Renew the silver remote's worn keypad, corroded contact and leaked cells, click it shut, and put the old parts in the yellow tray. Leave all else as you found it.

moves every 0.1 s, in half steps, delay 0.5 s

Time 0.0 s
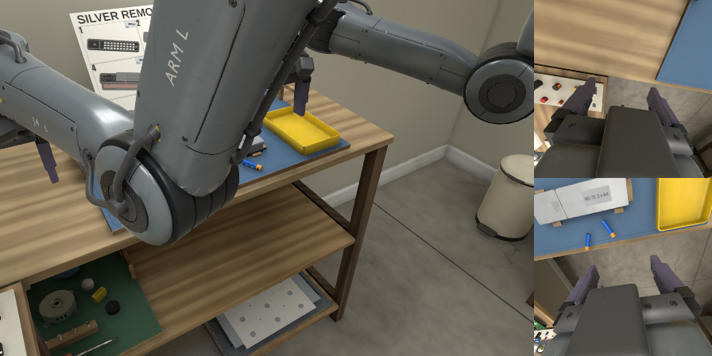C537 R511597432500600500583500556094e588555387 L408601374500600500583500556094e482553322

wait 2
L498498505499500503500
L495492513500500504500
L490488522500500509500
L489484529500500513500
L488480536500500515500
L488476545501500517500
L488474554500500520500
L492472559502500523500
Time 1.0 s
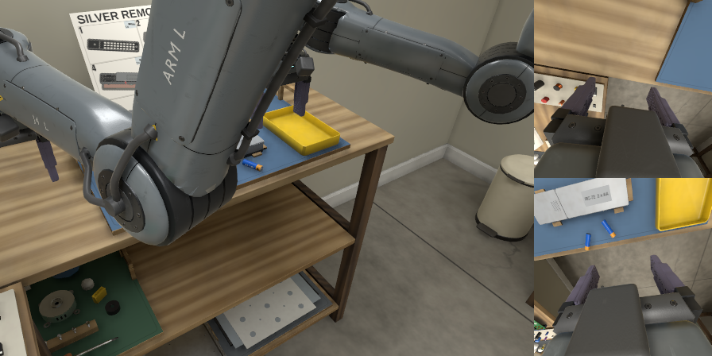C537 R511597432500600500583500556094e588555387 L407599376497600500583502556094e481553322

L494472564505500524500
L501474568505500526500
L507476572508502527500e472488496
L514480568510504526500e470486492
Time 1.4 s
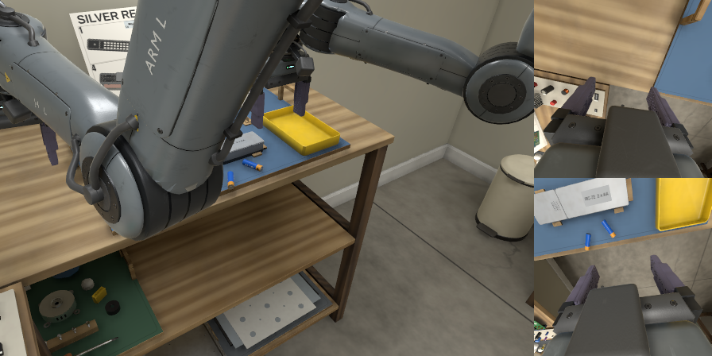C537 R511597432500600500583500556094e588555387 L405595385485599500582513556094e477551323

L522486567511506524500e471484494
L531496567513506523500e469484495
L538508559514506520500e468484493
L544518548515508517500e468482488
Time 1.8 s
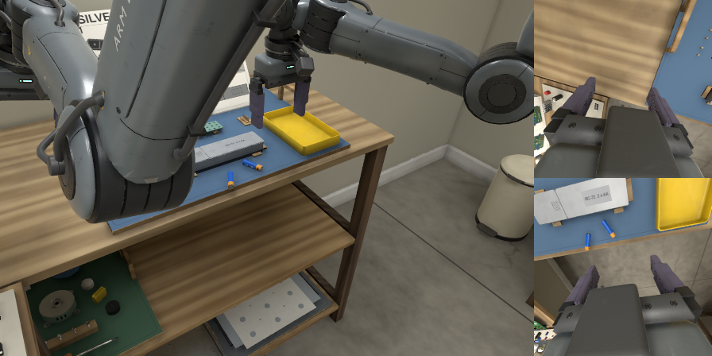C537 R511597432500600500583500556094e588555387 L404589400466594503578527557094e471548322

L548530537513510514500e469480486
L554542526513512509500e469480486
L560550514513512505500e468478484
L571550507512518501500e465474485
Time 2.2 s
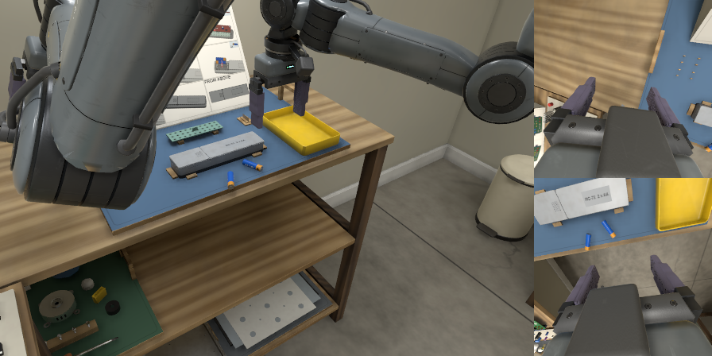C537 R511597432500600500583500556094e588555387 L410587414449585512574536557094e464544321

L593540506509530496500e460468485
L616520499498552492500e453458484
L625492484484576499500e448450482
L620470464472594506500e450446481
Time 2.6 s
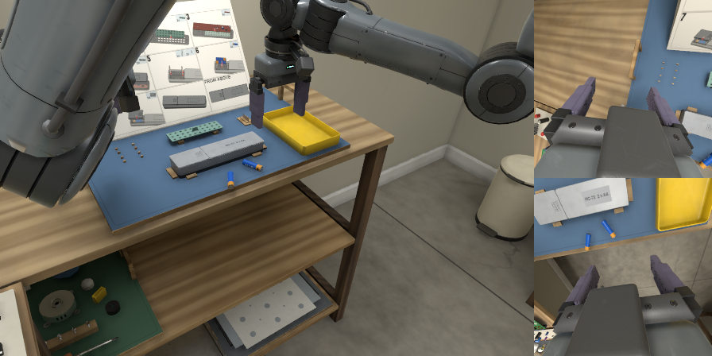C537 R511597432500600500583500556094e588555387 L421594422442578524574538555094e456539318

L621468446467602511500e455444488
L627484432468596506500e462446504
L626506424468574497500e475458522
L610518423470554492500e485464535
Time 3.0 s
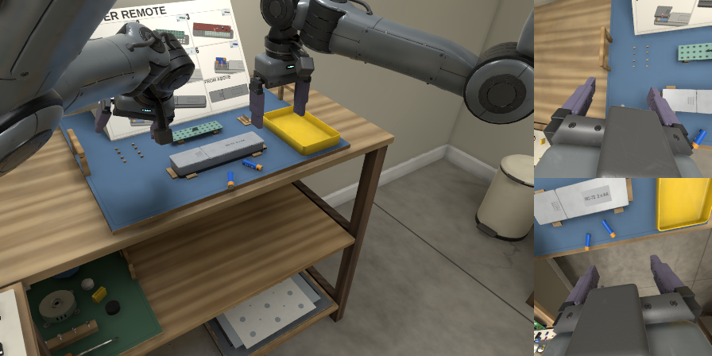C537 R511597432500600500583500556094e588555387 L443601422454578542589535530094e446530315

L587522422471540489500e488468536
L564520420470530492500e491472537
L546516419471524494500e493472536
L530512422472520497500e493470532
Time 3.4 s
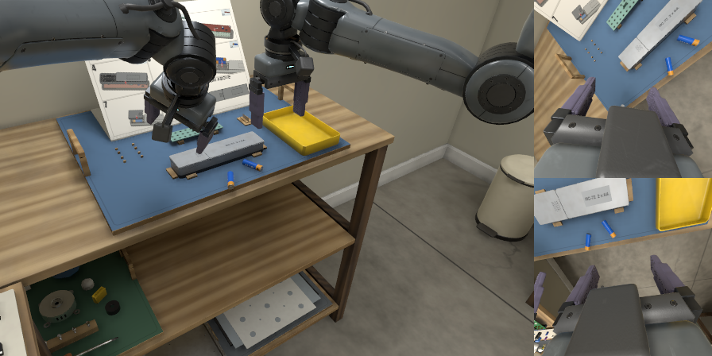C537 R511597432500600500583500556094e588555387 L470597409483587545582538457094e438519315

L516510424473518499500e496474528
L508506432476514500500e496476524
L502502442479510503500e498484519
L499500454484508503500e499486516
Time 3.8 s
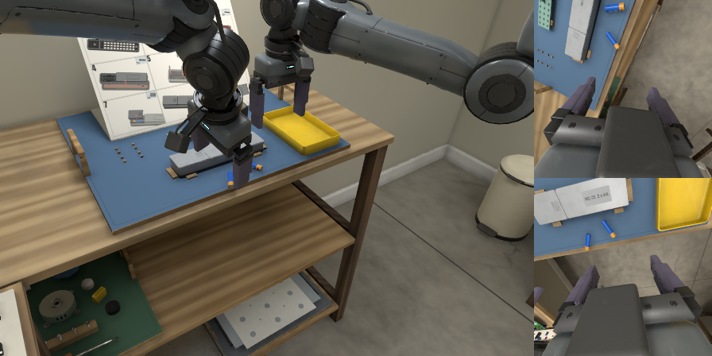C537 R511597432500600500583500556094e588555387 L488601390499596527568521430094e435512322

L497500466487506501500e497486512
L496500478492504502500e499492507
L498500490e500496504
L501500497
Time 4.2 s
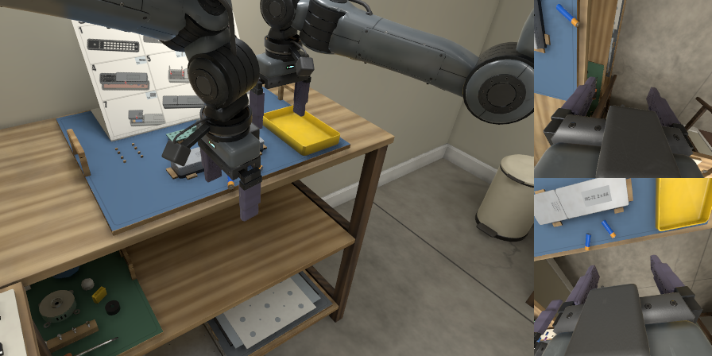C537 R511597432500600500583500556094e588555387 L491604374501600508559506420094e434507327

hold
hold
hold
R497496503503498501500
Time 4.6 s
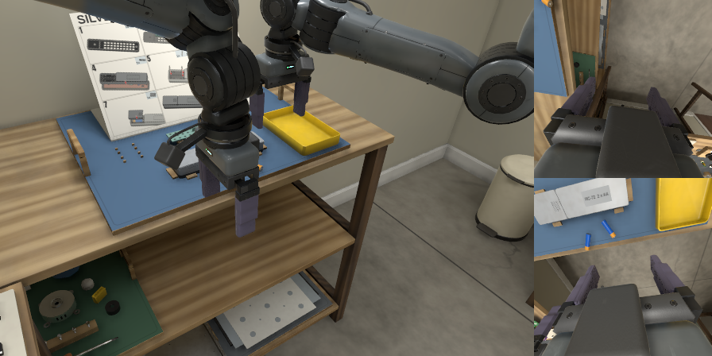C537 R511597432500600500583500556094e588555387 L490604367500600500556501417094e434505329

R486488513511494504500
R472474526519488509500
R459460535527480512500
R445448539537472514500
R435436535544466519500
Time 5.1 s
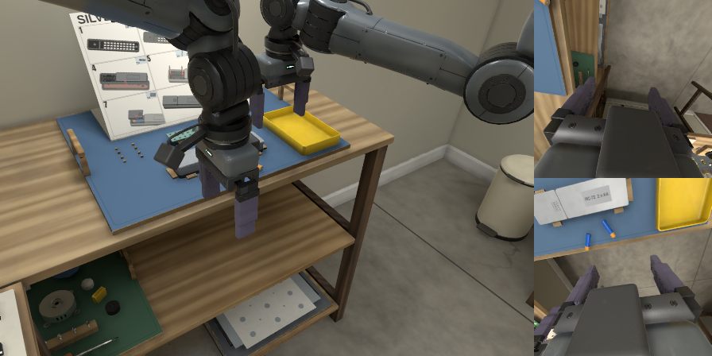C537 R510597433500600501583500556094e588555387 L490604367500600500556500417094e434505329

R429430522546458523500
R430432501545448521500e519474575
R435442479541440518500e523466584
R454464457537436514500e530458588
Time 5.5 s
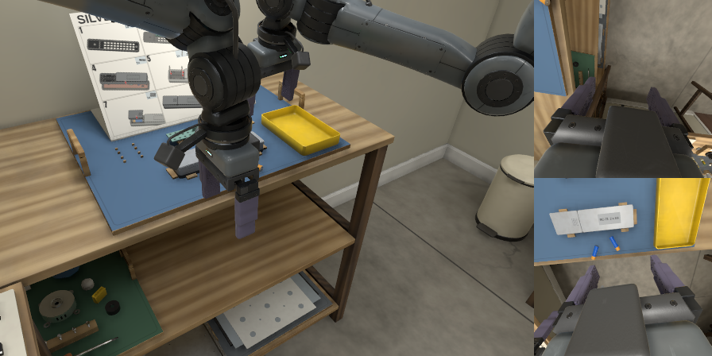C537 R502589440490597521574493567094e590554396 L490604367500600500556501417094e434505329

R480492437529432506500e536452587
R515522427520430495500e540444583
R552550427510432484500e545438578
R591574436503438474500e549436572
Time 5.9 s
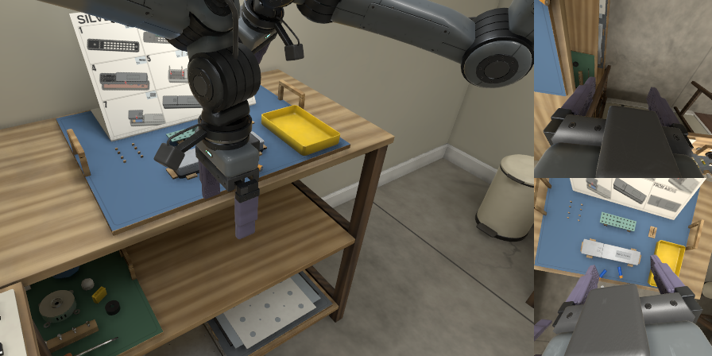C537 R486574440463582543546476585094e594548413 L490604367500600501556501417094e434505329

R629586449497448464500e550434565
R659586466493458457500e550432556
R675578483489466452500e550434547
R681564491486476451500e548440537
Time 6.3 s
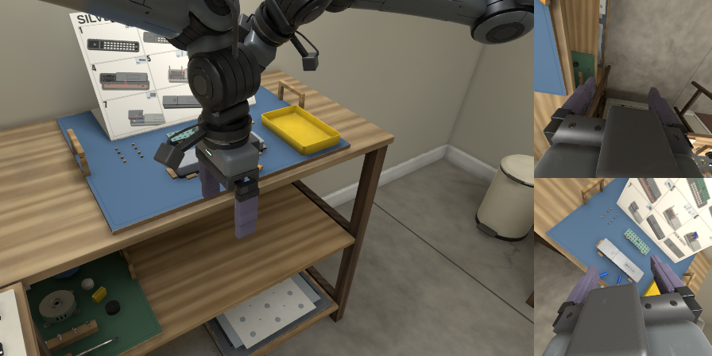C537 R489578425444577532498460592094e603535432 L490603367500600501556501417094e434505329

R675546498487484453500e542446529
R659530501490490459500e536454521
R633518502490496465500e529462515
R600508502494498472500e518472509
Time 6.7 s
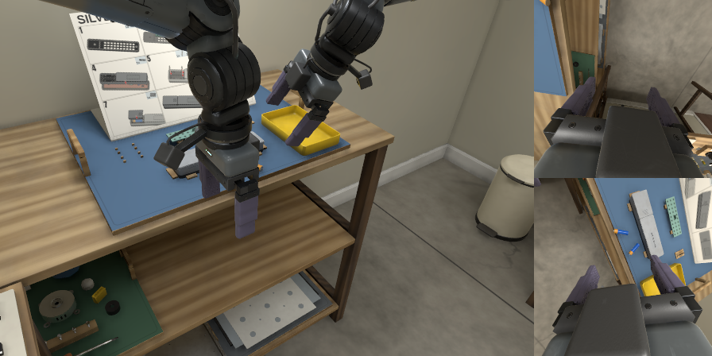C537 R521596417462592512457471586094e615521445 L490604367500600501556501417094e434505329

R563504502496500482500e509484505
R529502500498500490500
R508500498
hold
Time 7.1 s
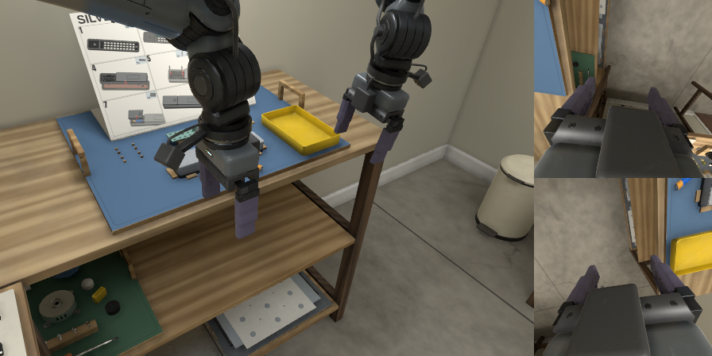C537 R556603417491600502445493583094e624511450 L490604367500600500556500417094e434505329

hold
hold
B503500500
B511501500
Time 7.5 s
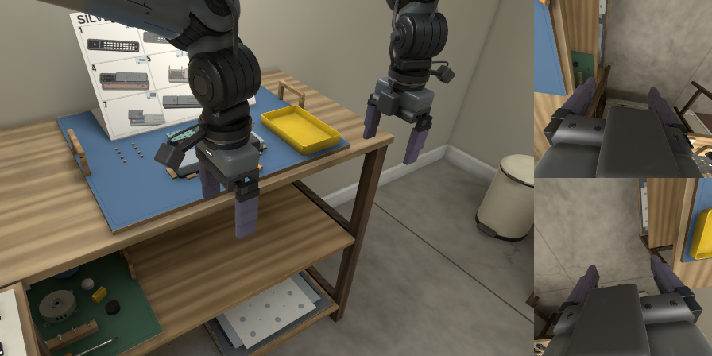C537 R565604417500600500444500583094e626508450 L490604367500600500556500417094e434505329

B522502500
B533503500
B543504500
B552505500
B558506500
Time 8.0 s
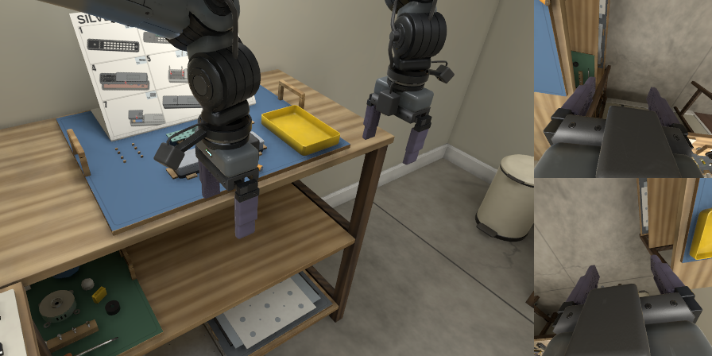C537 R564604419500600500444500583094e624508452 L489604368500600500556500417094e433505330

B562506500
B564506500
B563505500
R500500500 B560505500
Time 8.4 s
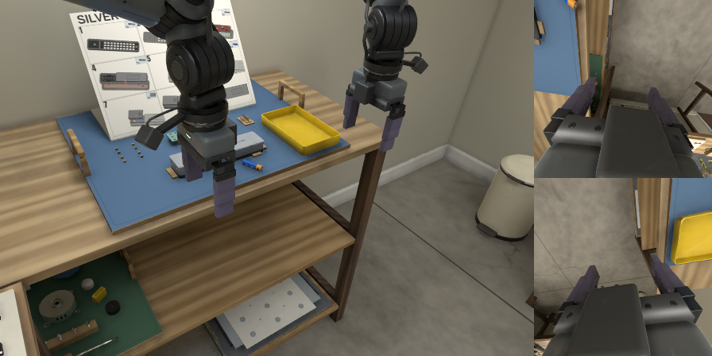C537 R552604433500600500444500583094e613508466 L478604382500600500556501417094e421505344

B556505499
B550505499
B541504500
B531503500
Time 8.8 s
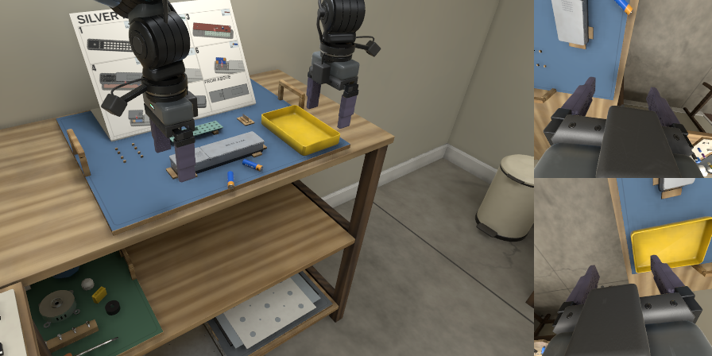C537 R534604455500600500444500583094e595508488 L459603405500600501556501417094e403505366

B520502500
B509501500
hold
hold
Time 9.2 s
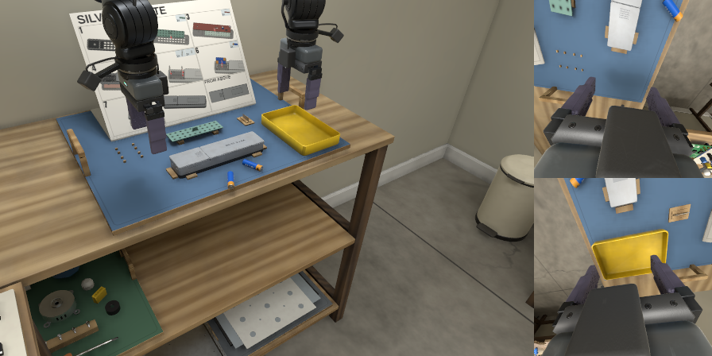C537 R520604473500600500444500583094e580508505 L445603422500600501556501417094e389505384

hold
hold
E499500
E486503
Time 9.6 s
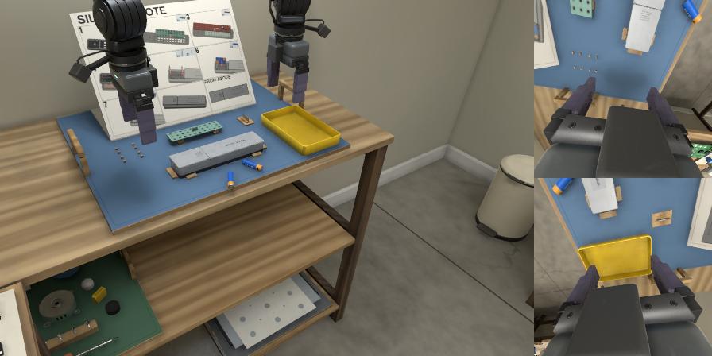C537 R516604477500600500444500583094e577508509 L442604426500600500556500417094e385505388

E458510
E426518
E404523
E401524
E419520
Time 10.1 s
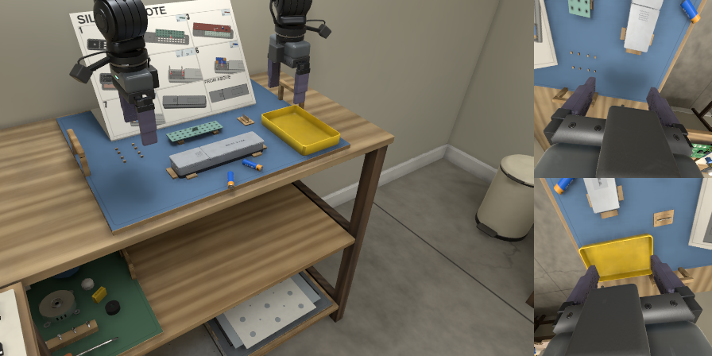C537 R516604476500600500444500583094e577508509 L442604426500600500556500417094e386505388

hold
hold
hold
hold
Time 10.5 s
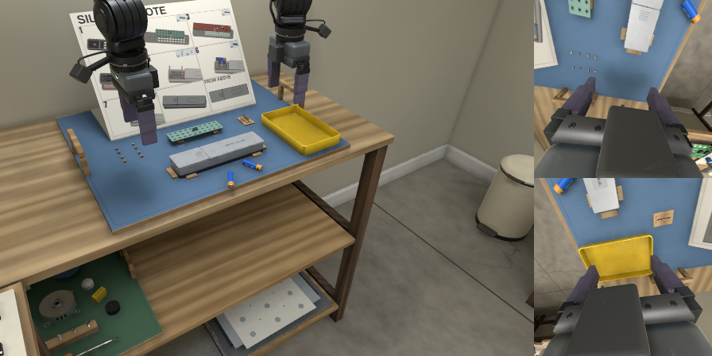C537 R516604477500600500444500583094e577508509 L442604426500600500556501417094e386505388

hold
hold
hold
R480506484496500507490 L517510507500500500495
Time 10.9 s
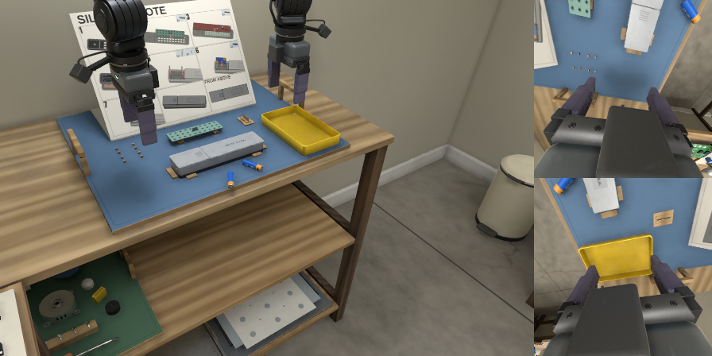C537 R516604477500600500444500583094e577508509 L442604426500600500556501417094e386505388

R458512466490500515473 L538522516500500500488
R438520449487500520500 L551532520
R423524438483500525460 L555534525500500500487
R414524430481500528460 L558536525
R414522430480500530460e489538481 L558534525500500500497
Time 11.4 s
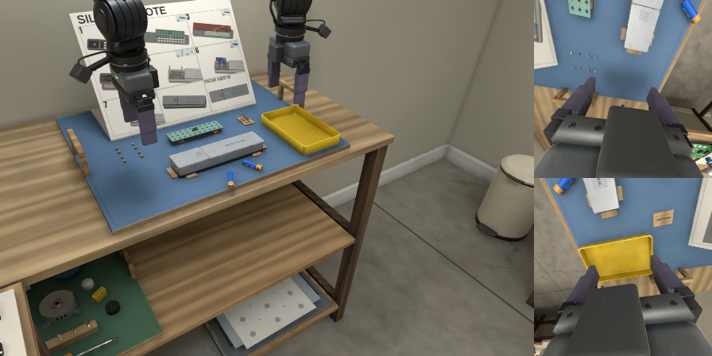C537 R514604475498600499444500583094e577509509 L443604427500600501556501417094e386506389

R413522429480500530465e486538478 L547528520
R415524433481500531471e485542473 L533520515
R428526442486500524500 L517510507
R447530457490500515500
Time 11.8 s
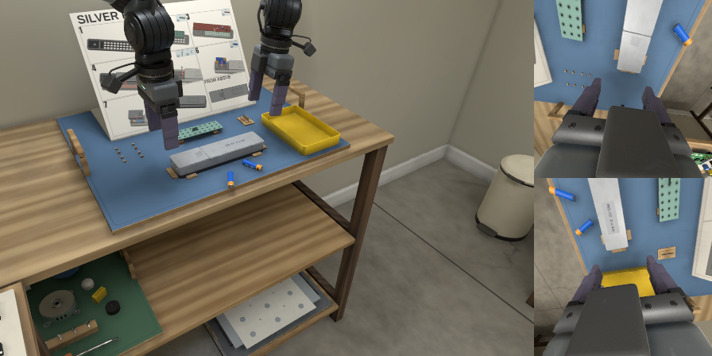C537 R499609462481597487444500583067e574517505 L455612432500600500556500417076e395514400

R461534471494500508500 L497500501
R472538481
R483532489
R492522494
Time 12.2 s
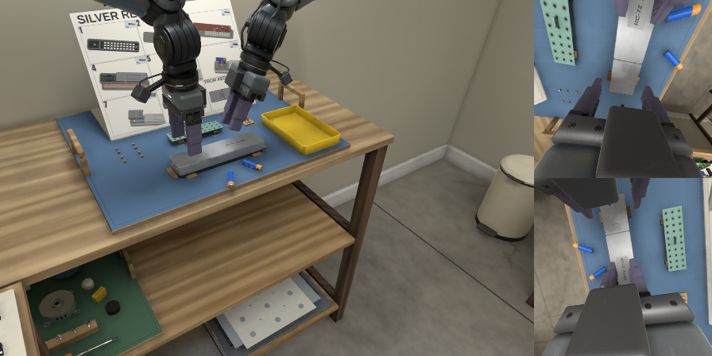C537 R481615448462589474444500583024e570526500 L463617435500600500556500417073e402519405

R498518496
R498522496
R498524496
hold
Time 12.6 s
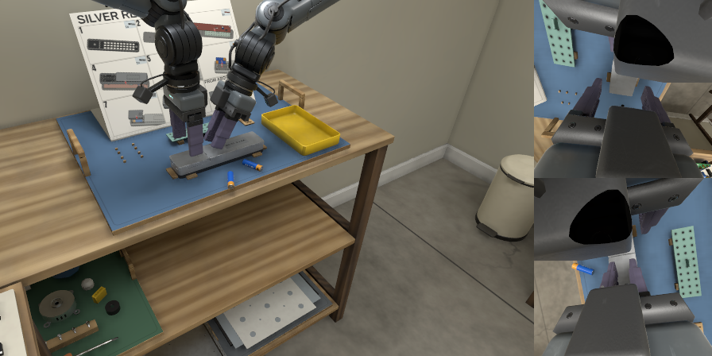C537 R474622443459587472444500583024e565532496 L463617435500600500556500417073e402519405

hold
hold
hold
L496498495
L497498493
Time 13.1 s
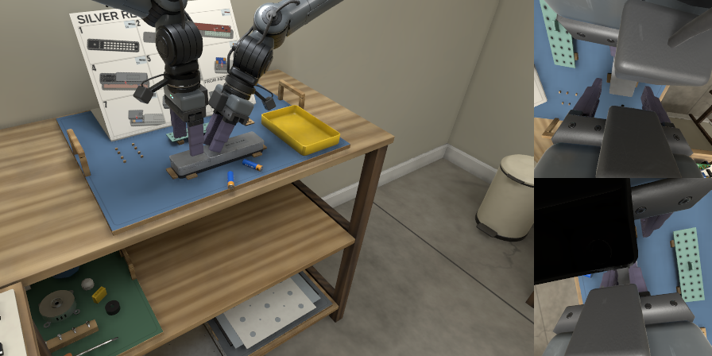C537 R474623443459587472444500583024e564532495 L463617436500600500556500417073e402519405

hold
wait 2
L497520498
L498540496
L501542496
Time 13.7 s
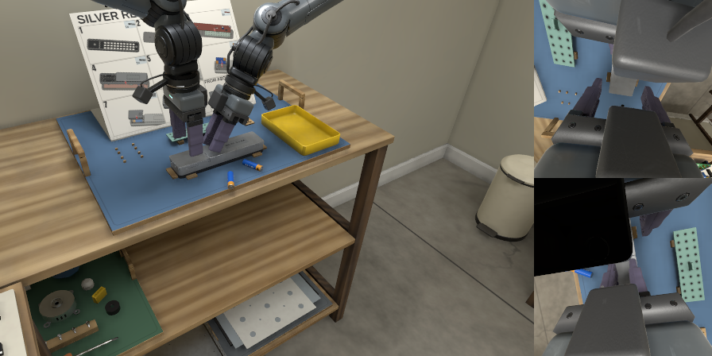C537 R474623443459587472444500583024e564532495 L463617435500600500556500417073e401519405

R498524496 L498534499e509510501
L497520498
hold
hold
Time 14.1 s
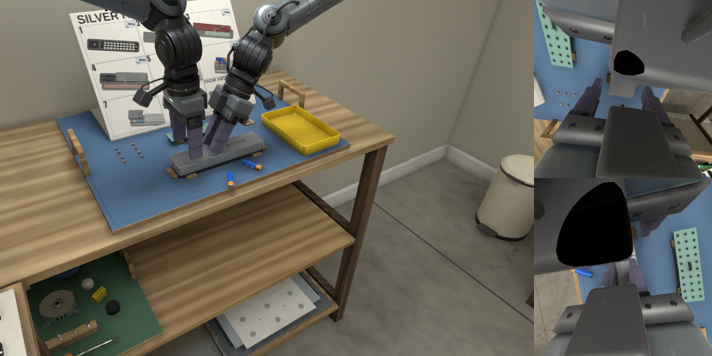C537 R474623443459587472444500583024e564532495 L463621435500600500556500417073e402521404

L499498497500500500460
L499498497500500500460
L499500497500500500460
L497500498
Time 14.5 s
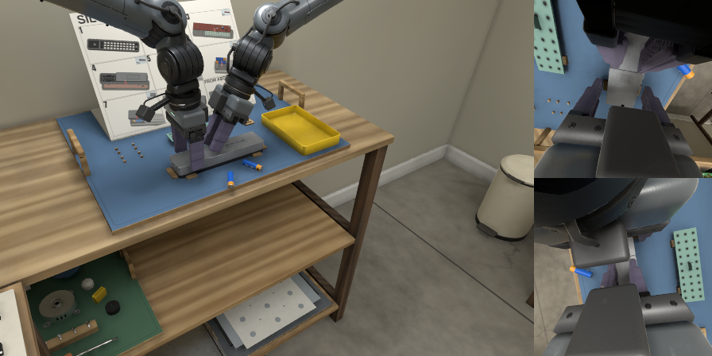C537 R474623443459587472444500583024e564532495 L463626435500600500556500417073e404522404

L497500498500500500460
R498524496 L498498496500500500460
L498498496500500500490
L498498496500500500490
L498498496500500500490
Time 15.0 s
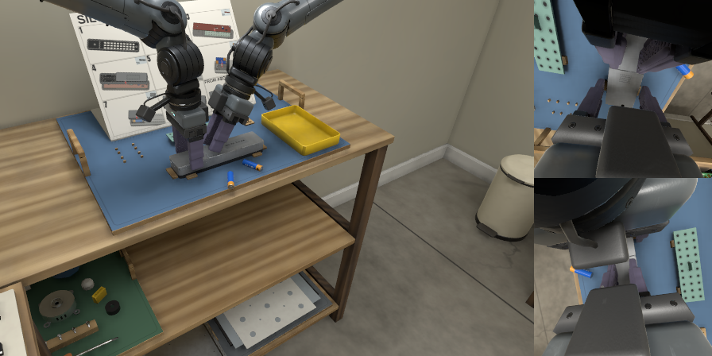C537 R474623443459587472444500583024e564532495 L463626435500600500556500417054e404523404

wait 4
L498492496
L499484497
L499478497
L497476498
L497484498
L497486498
hold
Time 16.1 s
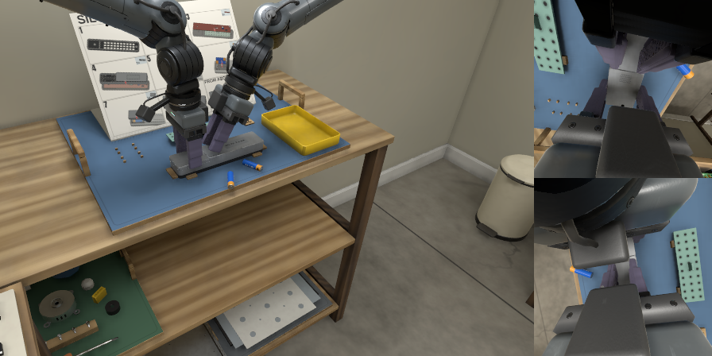C537 R474623443458586472444500583024e564532495 L463626435500600500556500417053e403522404

L499498497
hold
hold
hold
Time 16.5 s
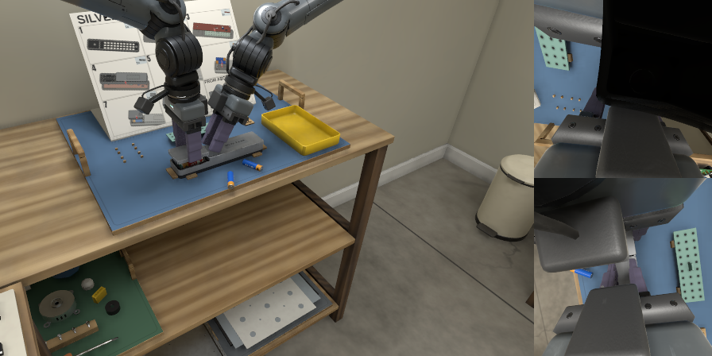C537 R474623443459587472444500583024e564532495 L463621435500600501556500417053e402520404

hold
hold
hold
hold
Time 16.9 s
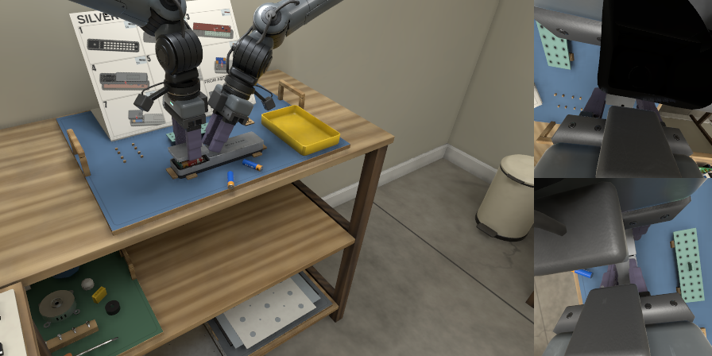C537 R474623443458586472444500583024e564532495 L463620435500600501556500417053e402520404

R506504502 L482498490
R514484507500502500500 L463496480
R525464512500504500500 L448500470
R535454516499506502500e544470520 L437510465
R555462518498514503500e572468515 L428518461
R578472521498522506500e601470501 L430522460
R592478521498526506500e618464490 L451530469
R595480523497528505500e619458481 L471538483
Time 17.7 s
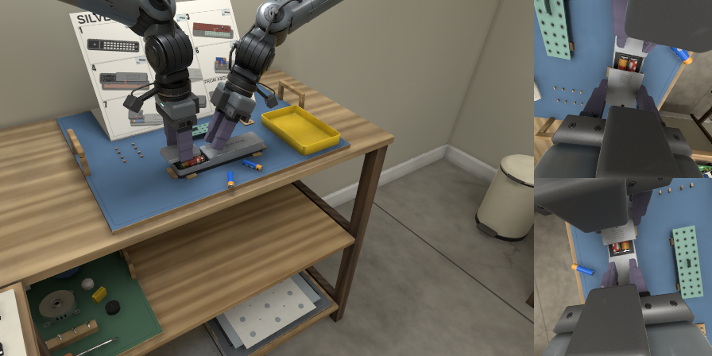C537 R477619444458587473445500583024e568530497 L456620431500600500556500417053e397518398

R597482527498530506500e616452475 L487536494
R597484527497530508512e609446470 L497530498500500500513
R596486526497530508500e597442467 L500518500
R596490529500530507529e586438466
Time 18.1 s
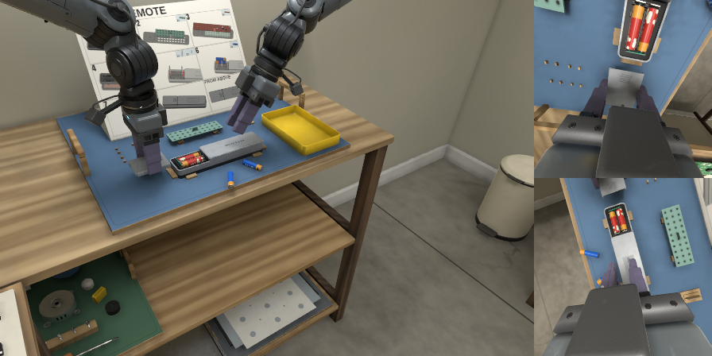C537 R492611449451585478458499591024e589523498 L442625423500600500556500417053e390515386

R596492529500528507500
R597496527499528509528
R596498529500530510500
R596498529502530508517
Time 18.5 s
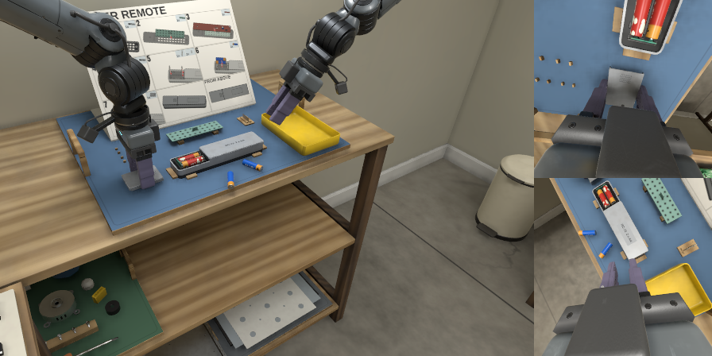C537 R514607455444582488480500598026e613511492 L440631422500600500556500417053e391517385

R594498529500528507500
R587500528500526507507
R568500522501520506500
R546500514499514504500
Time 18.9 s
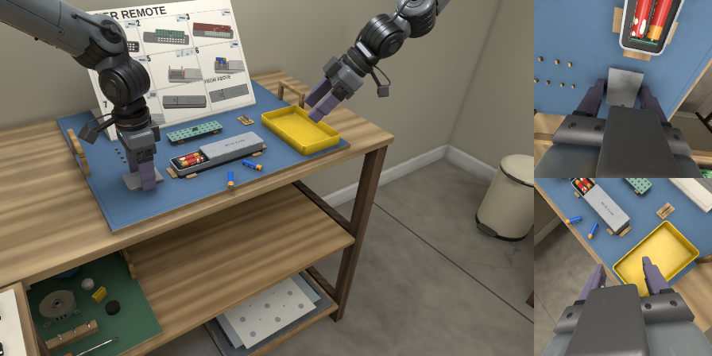C537 R535606461438578502502500600069e627497484 L440631423500600500556500417066e391517385

R523500506
hold
hold
hold
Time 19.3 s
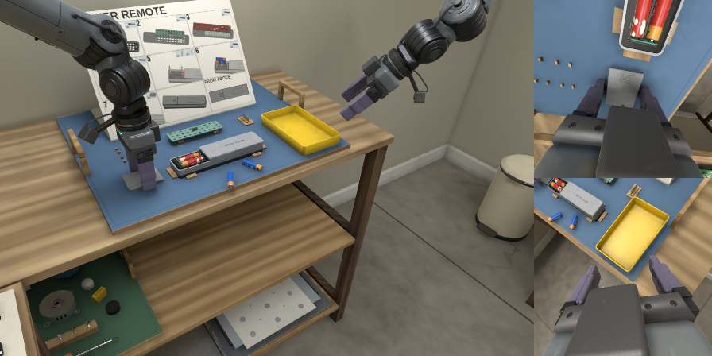C537 R554605467435575514521500598090e632489481 L440631423500600500556500417066e391517385

hold
hold
L502500501
hold
hold
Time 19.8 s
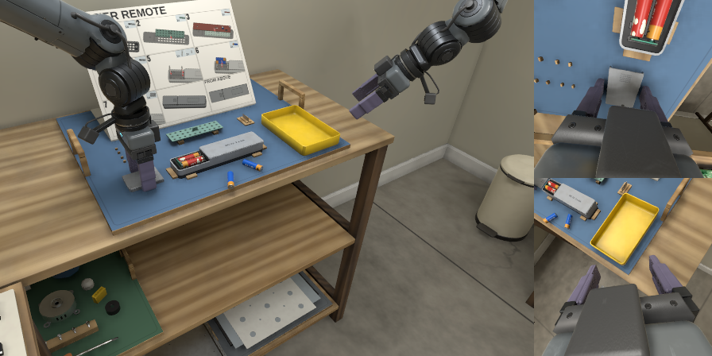C537 R557605468435574516524501597090e632488480 L440631423500600500556500417066e391517385

hold
L500478500
L505456503500500500503e488476507
L517448514
L538452526
R502500501 L564470538
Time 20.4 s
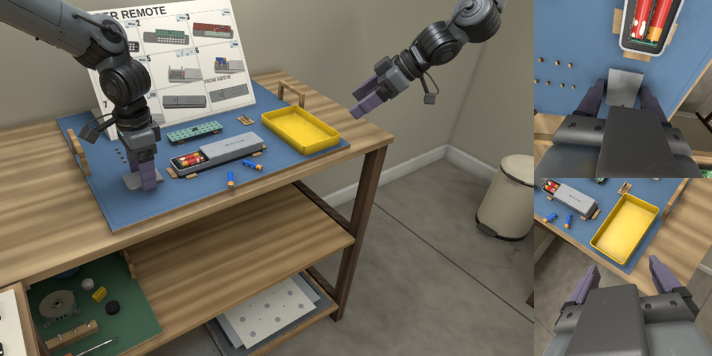C537 R557605468435574516524501597090e632489480 L440631423500600500556500417066e391517385

L580486549
L588494555
L587494557e568522582
L587494554e572518580
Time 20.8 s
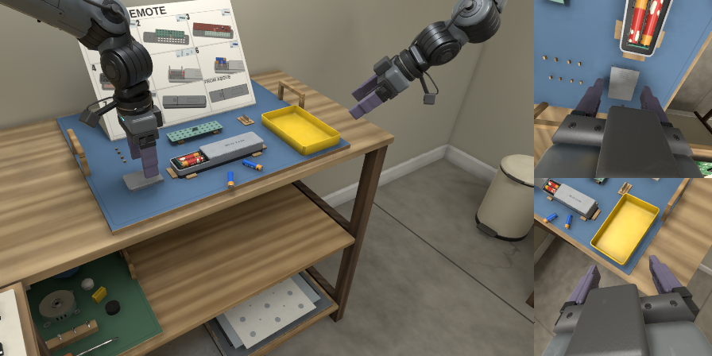C537 R557605468435574516524501597090e632489480 L445621425500600501556500417069e390514389

L587496554e576516570
L587498554
L587500554500500500503
L583504552
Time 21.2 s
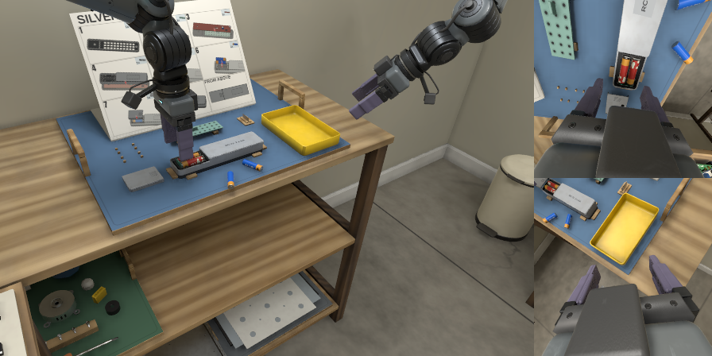C537 R557605468435574516524501597090e632488480 L463618437500600500556500417069e402519406

L577506547
L559506538
L541504525
L518502512
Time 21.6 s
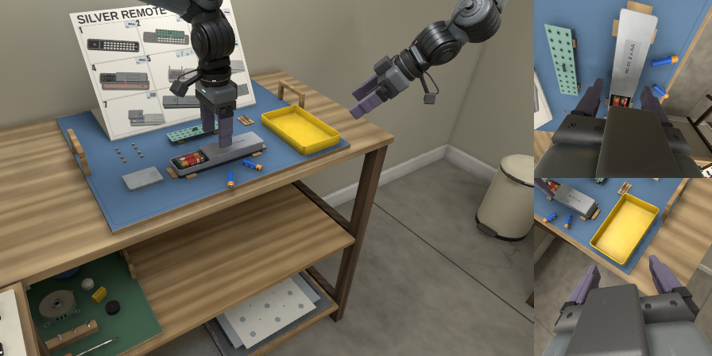C537 R557605468435574516524501597090e632489480 L482618449500600500556500417069e420523420

L505500503
hold
hold
hold
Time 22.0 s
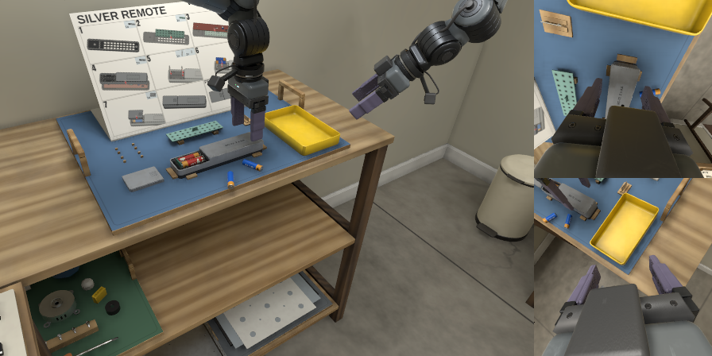C537 R557605468435574516524501597090e632488480 L496619457500600500556500417072e434525427

hold
L498518499
L498534499
L498536499
L500530500
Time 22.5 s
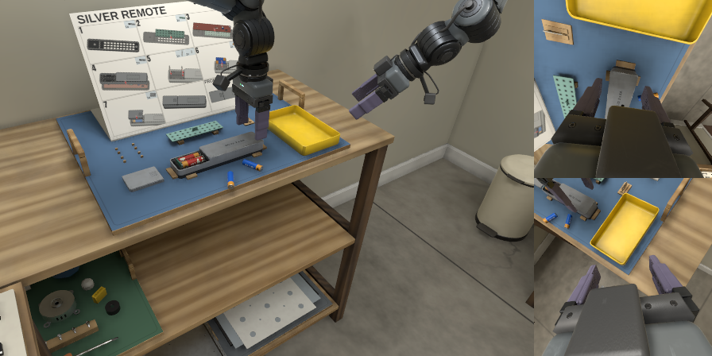C537 R557605468435574516524501597090e632488480 L497619458500600500556500417072e435525427

L500518500
hold
hold
L500500500500500500460
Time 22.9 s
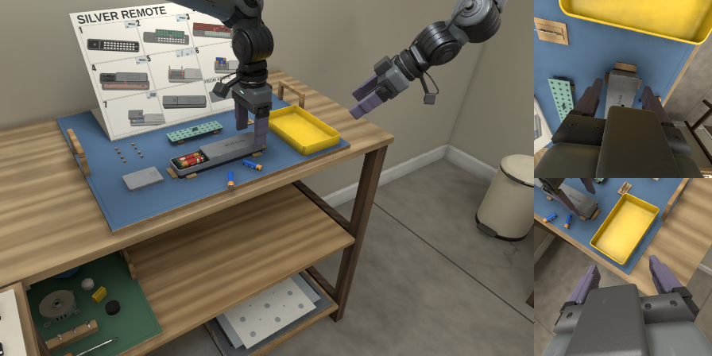C537 R557605468435574516524501597090e632488480 L496625458500600500556500417072e436527426

L500500500500500500460
L500500500500500500460
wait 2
L500500500500500500460
L500500500500500500490
L500500500500500500490
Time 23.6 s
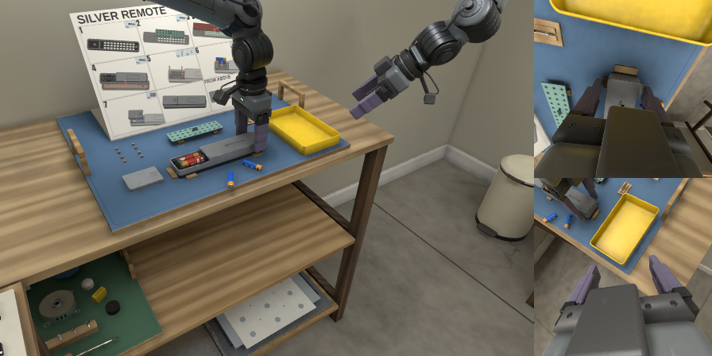C537 R557605468435574516524501597090e632488480 L496627458500600500556500417072e437528425

L500500500500500500490
hold
hold
hold
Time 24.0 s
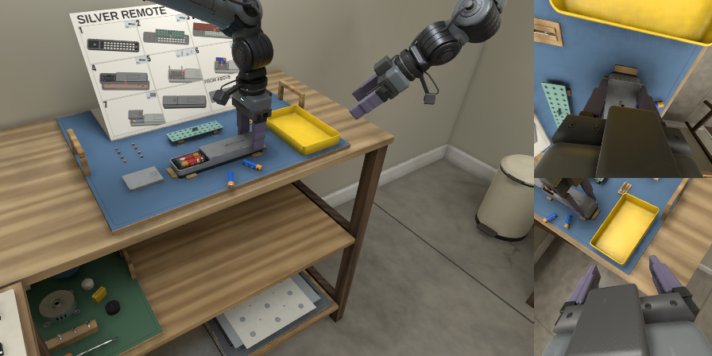C537 R557605468435574516524501597090e632488480 L496627458500600500556500417053e437528425

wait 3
Le500518486
Le501532474
Le504534469
L500496500e505528472
L501478503e498506492
L506460509501498498500e493490510
L523450527504494493500
L537448545509490490500
